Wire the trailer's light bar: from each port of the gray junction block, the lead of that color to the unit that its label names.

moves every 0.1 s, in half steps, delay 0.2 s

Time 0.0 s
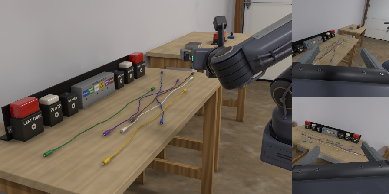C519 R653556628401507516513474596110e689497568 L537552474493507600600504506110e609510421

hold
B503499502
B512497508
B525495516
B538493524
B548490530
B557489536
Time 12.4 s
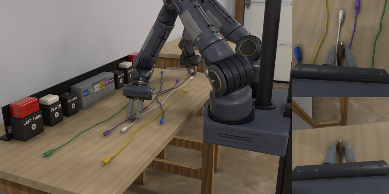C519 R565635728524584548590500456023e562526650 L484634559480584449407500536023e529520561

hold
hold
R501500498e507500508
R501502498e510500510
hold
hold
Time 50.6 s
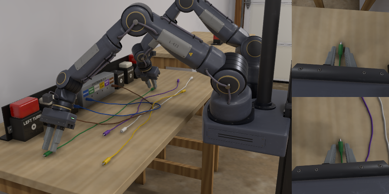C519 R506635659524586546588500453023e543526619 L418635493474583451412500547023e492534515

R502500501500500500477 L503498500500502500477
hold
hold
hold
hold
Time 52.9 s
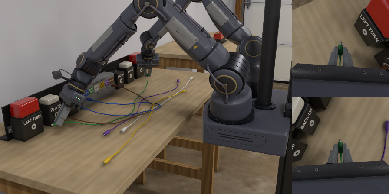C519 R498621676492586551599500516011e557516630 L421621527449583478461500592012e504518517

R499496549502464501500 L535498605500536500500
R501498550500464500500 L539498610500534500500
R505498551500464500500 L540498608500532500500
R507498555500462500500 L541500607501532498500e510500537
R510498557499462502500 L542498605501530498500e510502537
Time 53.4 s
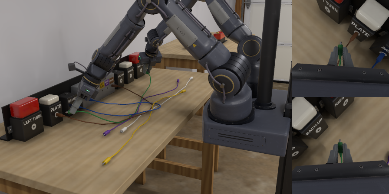C519 R497621688478586546590499544011e565517641 L429621552445583494490500599012e507516524

R514498559499462502500 L545498607502530501500e507504538
R516498559500464500500 L545498605502528501500e506506536
R516498559500464500500 L545498605500528500500e503510537
R513502557500464500500 L543498603500526500500
R511504553502464501500 L542500602500526500500
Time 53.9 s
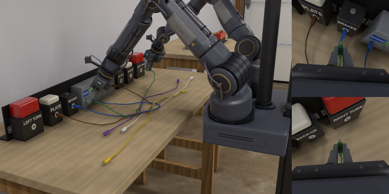C519 R501621705462586535568500573011e579522658 L441621583446583510519500598012e510517534

R506514546502466501500 L533512594500528500500
R500520537502470501500 L520524571501528498500
R495524521500478500500 L504528542503522500500
R492522507500486500500 L496526519502514501500
R496512499 L495516504
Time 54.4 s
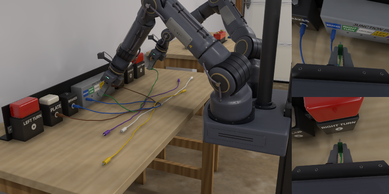C519 R502625716454586524546500589011e590535672 L448625604450584523541500591012e508522541

hold
hold
hold
hold
hold
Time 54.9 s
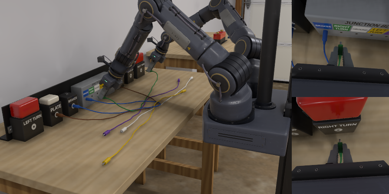C519 R501627716453586522544500590011e590537673 L447627605450583524543500590012e507524542

R498498496 L501498496
R498498493 L499498494
hold
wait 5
R497496500 L496500499
R490496503 L490500503
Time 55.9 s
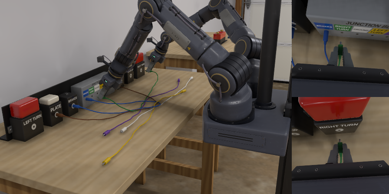C519 R500627716453586522544500590011e589537673 L447627605450583524543500590012e507524542

R482496507 L482498507
R477496511 L477498511
R477498511501500498500 L476498510
R480498507 L480500507
R485496504 L485498507
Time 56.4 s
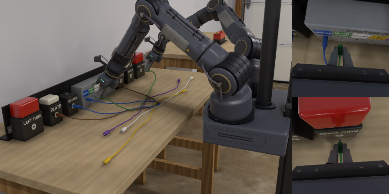C519 R496627719454586522544500590011e586541674 L442627607450583524543500590012e504528542

R490496503 L489498502
R493496502 L492498501
hold
hold
R490496503 L492498501
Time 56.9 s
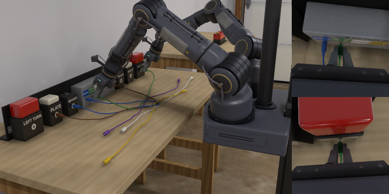C519 R494627719455586522543500590011e584542674 L441627608451584524543500590012e502530541

R486496505 L486496502
R484496505 L484496505
R482496507 L481496506
R485496507 L481496506
R484494505 L484496505
hold
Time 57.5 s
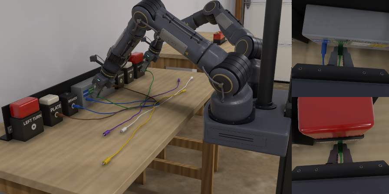C519 R493627720455587522543500590011e582544674 L439627609451584523543500590012e501531541

R485494507
R493496502 L492496501
R501496498 L500498497
R502496497 L502498497
R502496497 L502498497
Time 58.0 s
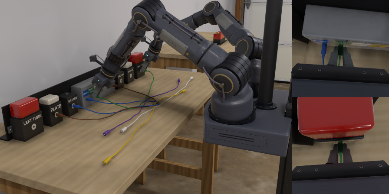C519 R493627720455587522544500590011e583544674 L439627609451584523543500590012e501531541

R502496497
hold
hold
hold
hold
L504496495
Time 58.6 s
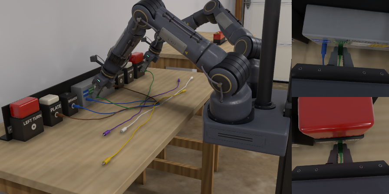C519 R493627720454586523544500590011e583543674 L439627609450583524543500590012e502530541

hold
hold
R501496498 L502498497
R498498499500500500512 L500498497500500500511
hold
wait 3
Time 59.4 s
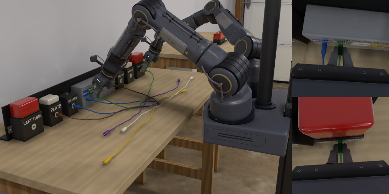C519 R493627720454586522543500590012e583543674 L439627609450583524544500590012e502530541

hold
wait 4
R501496498 L501500498
hold
hold
hold
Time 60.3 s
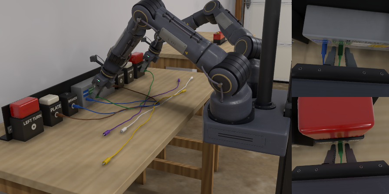C519 R492627720454586523544500590023e583543674 L439627609450583524544500590023e502530542

R509486494 L506486495
R517474490e509476491 L513474489
R531460485500502500500 L525462479500498500500
R540456479500506500500 L535458469500494500500
R545466479500518500500 L536466462501482498500
R545480483500530500500 L530480455501470498500
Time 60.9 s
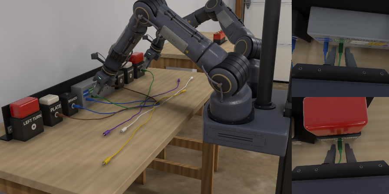C519 R497622718454586523544500590023e588535671 L442622606450583523543500590023e505524538

R543492485500538500500 L527494450501462498500e537472514
R545496483500540500500 L527500446501462498500e534476515
R549498481500540500500 L530500442500462497500e529480511
R551500481500538500500 L531502441500462497500
R551502481500538500500 L528502444501462498500
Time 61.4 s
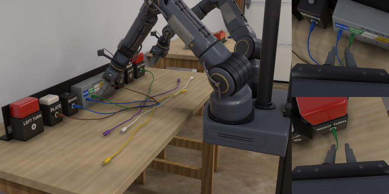C519 R510618714464586537571500571023e586521661 L451619592446584507512499599023e514516540

R550502479500540500500 L528502444501462498500
R550500479500540500500 L531502444500462497500
R551502481500538500500 L531504444500462497500
R551502481500538500500 L531504444500462497500
R551502481501540498500 L531502444501460498500
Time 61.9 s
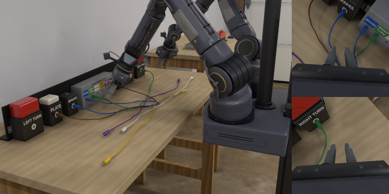C519 R521619709476586546589500546023e581513650 L458619580448585492481498598023e519512540

R550502479501540498500 L533502445501462498500
R551502478500538500500e481490471 L533502445500462497500
R551502478500538500500 L533502445500462497500
R551502478500540500500 L534504443501462498500
R553502479500540500500 L533504445501462498500
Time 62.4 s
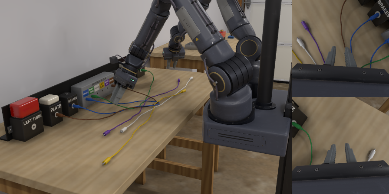C519 R536620704495586552600500509023e577509641 L467620564456586473445499584023e522510539

R553502479500538500500 L532502446501462496500
R552502476500538500500 L533502445501462496500
R549502477498538499500 L533502445501462498500
R548500478500536500500 L532502449501464498500
R543500482500532500500 L529502457500468497500
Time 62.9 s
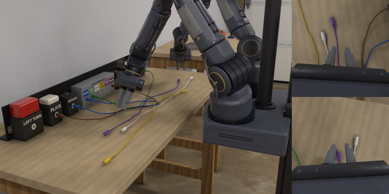C519 R548621699512586550597500477023e576508638 L474621551468587462422499563023e523508536

R531500485500522500500 L521502468500478497500
R520500490500514500500 L513502479500486500500
L508500489
R504500498500502500500 L504498495500498500500
L501498498
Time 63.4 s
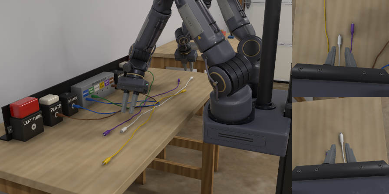C519 R556621695522586547590500457023e577507637 L479622542478587457411500545023e523507534

hold
hold
hold
R504506505 L499508492
R508518513500498500500 L495518484500498500500
R514532525500496500500 L489534475500494500500
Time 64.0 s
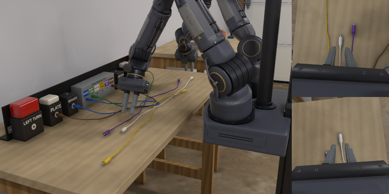C519 R556622696522586546590500456023e576508637 L479622542478587457410500545023e523507534

R518542530500494500500 L487542471500494500500
R516542526 L490542473500496500500
R511538518500498500500 L494538478
R506530509 L497532488
R505524504 L499524492
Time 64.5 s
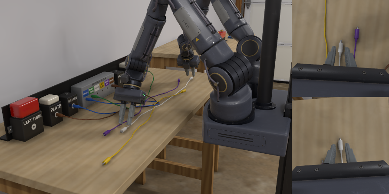C519 R560633703521586547591500459023e570514643 L476633535480587455409500541023e517512537

L501514496
R503502500
L501502498
R501500498500500500477 L501502498500500500478
hold
hold
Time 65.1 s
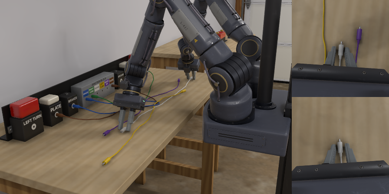C519 R560636703521586547591500459023e568516644 L476636535480587455409500541023e515514539

hold
hold
hold
hold
hold
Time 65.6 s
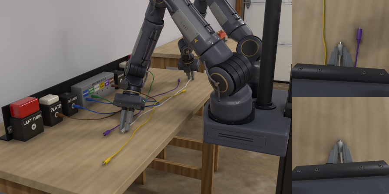C519 R560636703521586547591500459011e568516644 L476636535480587455409500541012e515514539

R496490499500496500500 L496492502500504500500
R487478501500490500500 L491478506500508500500
R474460501500484500500 L481460516502516501500
R462446502500478500500 L474446526502524501500
R450446501500472500500 L468448536500532500500
R442456498500468500500 L465458541500536500500
R438472494500466500500 L461472546500536500500
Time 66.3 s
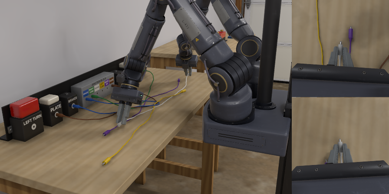C519 R553627704515586549596500472011e575511642 L472627539474587459415500553012e519510534

R431480492502464501500 L462480549500536500500
R428488490502464501500 L462488552500536500500
R427494489500464500500 L463494554502536501500
R426498486500464500500 L465498558502538501500
R426498483499464502500 L468498558500538500500
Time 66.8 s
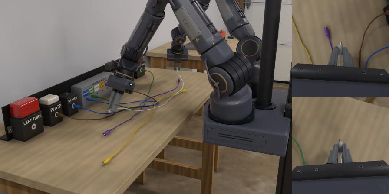C519 R536621702499586552600499503011e575511642 L461622552463587469437501578012e518511533

R425496477499464502500 L471496560500536500500
R428496473500464500500 L474496563502536501500
R430498464500464500500 L482498566502536501500
R432498458500466500500 L486498567502538501500
R433498453502466501500 L491498570500536500500e493514520
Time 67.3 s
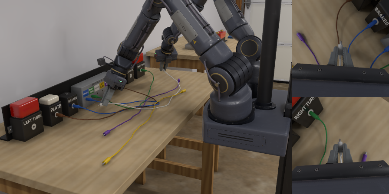C519 R516621697483586548594499535011e573513643 L453621569454587483466500594012e514514536

R430498447500464503500 L493496574502536501500
R432496440499464502500 L501498577502538501500
R436498436500464500500 L506498576500538500500
R436498428500464500500e478510493 L508498580500538500500
R437500427500464500500 L509500579502536501500
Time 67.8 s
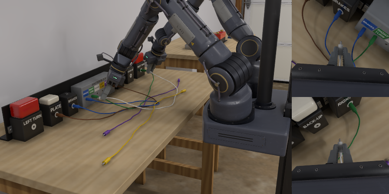C519 R498621684468586540578500563011e569515643 L452621588451587500499500600012e512518540

R437500427500464500500 L511500577502536501500
R441504435499466502500 L508504570500536500500
R449514451499470502500 L502514561500534500500
R458524469500474500500 L496522546502528501500
R472526484500480500500 L493524527502518501500
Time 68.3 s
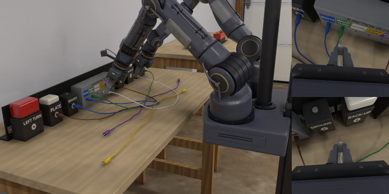C519 R481622667457586528554500584011e564519644 L454622608454587515532500595012e508524544

R486520495499488502500 L494522515500512500500
R496510499 L496512505500506500500
hold
hold
hold
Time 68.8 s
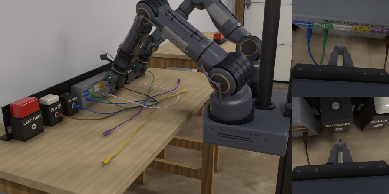C519 R476627664454586522544500590011e561524647 L452627614456587521544500590012e505528545

R497498500 L497498500
R490498503 L490498503
R482498507503500500500 L482498507
R477498511 L476498510502500501500
R479498509502500501500 L476498510
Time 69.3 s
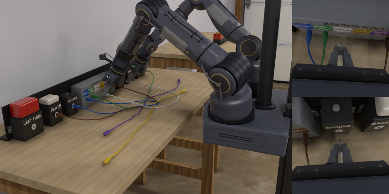C519 R474627665454586523544500590011e560525647 L450627615456587521544500590012e504530545

R481498509 L480500507
R485496507 L486498505
R489498505 L492498504
L492496501
hold
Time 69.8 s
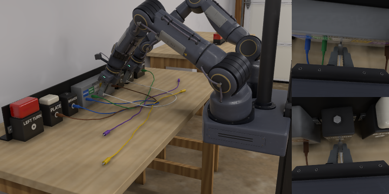C519 R469627667454586523544499590011e558529649 L446627617456587521544500590012e502533546

hold
hold
R493498502 L492496501
R489496505 L488496503
R485496507 L485494507
R482496507 L484494505
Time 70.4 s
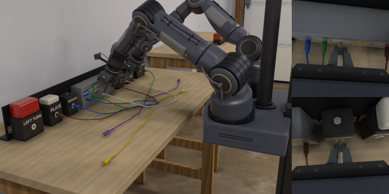C519 R469627668454586523544499590011e558529649 L445627618457588521544500590012e501534546

R485496507 L484494505
R485496507 L484494505
hold
hold
R493498502 L493496502
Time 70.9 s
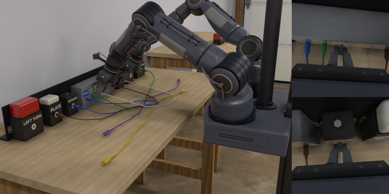C519 R468627668455587523544499590011e557531650 L444627618457588521544500590012e500536546

R501498498 L501496498
R504498498 L502496497
R505498496 L504496495
hold
hold
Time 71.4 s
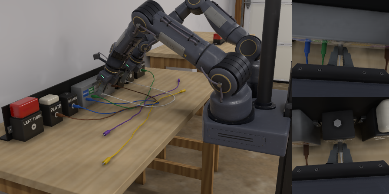C519 R468627668454585523544499590011e558529649 L444627618456587522544500590012e501534546

hold
R501498498 L501498498
R498500499500500500512 L498498499500500500511
hold
hold
hold
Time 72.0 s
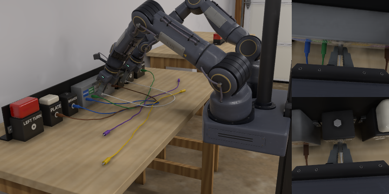C519 R468627668453585523544499590012e558529649 L444627618456587522544500590012e501535546

hold
hold
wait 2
R505490496 L508488496
R511482495 L514478491
R523468492 L523462479500498500500
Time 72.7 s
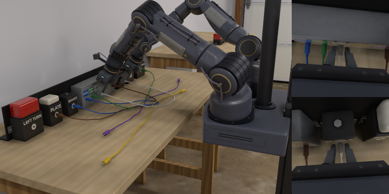C519 R468627668453585523544500590023e558529649 L445626618456587522544500590023e501534546

R533460492 L528458466500494500500
R542462496500508500500 L525464456500482500500
R548474503500518500500 L521478448500470500500
R553486509500526500500 L516492440500464500500e532468504
R555494513500530500500 L513500435500464500500
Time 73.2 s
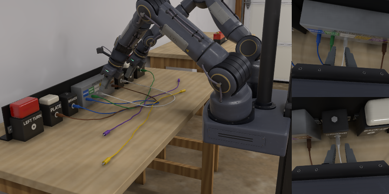C519 R477619667455585526549500587023e565520647 L450619609453587516532500595023e507523541

R560498516500532500500 L512502432499464502500
R560500516500530500500e505476469 L513502431499462502500
R561502518500530500500 L515502429500462500500
R561502518501532498500 L513502431500462500500
R563502519501532498500 L513502431498464499500
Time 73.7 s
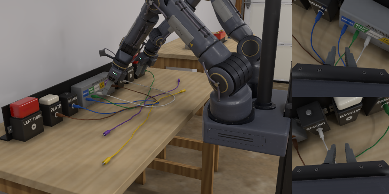C519 R493619672464585538573500569023e568513639 L453619590450587498496500600023e514517541

R561502518500532500500 L515502432498464499500
R563502516500532500500 L515502432500462500500
R564502517500532500500 L516502430500462500500
R564502517500530500500 L518504431500462500500
R563502516500530500500 L515502432500464500500
